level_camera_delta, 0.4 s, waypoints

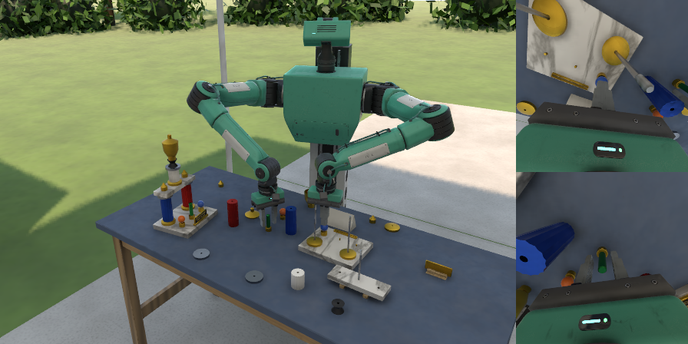R 14 832 1386, 0 100 0, -90 0 -44, 34. L 206 794 1315, 0 100 0, -92 0 39, 0. Base. Camera 869, -1 42 91, 100 3 0

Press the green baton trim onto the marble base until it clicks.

R500509500499499500500 L500502500500500499500 B500500500
